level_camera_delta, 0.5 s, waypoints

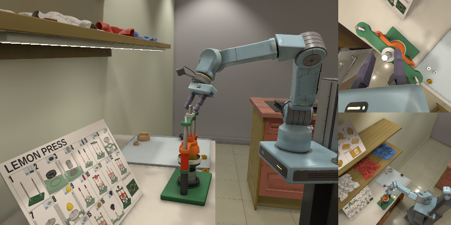R 70 183 932, -46 81 -35, -61 -1 79, 39. Base. Camera 495, 0 22 98, 100 -1 0

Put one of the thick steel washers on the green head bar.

R528430550499500500500 B500500500
